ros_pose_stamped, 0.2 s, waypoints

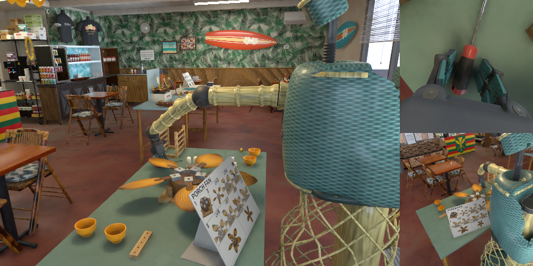R 917 -472 784, -18 -20 -96, -75 67 0, 54. Base. Camera 266 1191 1491, 22 -94 -27, -97 -23 -2
pose: {position: {x: 0.9172, y: -0.4717, z: 0.7836}, orientation: {x: 0.405, y: -0.904, z: 0.056, w: 0.123}}
gripper: {position: 0.0539}
base: {forward: 0.0000, left: 0.0000, turn_left: 0.000}

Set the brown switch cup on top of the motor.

pose: {position: {x: 0.9191, y: -0.4696, z: 0.7940}, orientation: {x: 0.406, y: -0.904, z: 0.055, w: 0.122}}
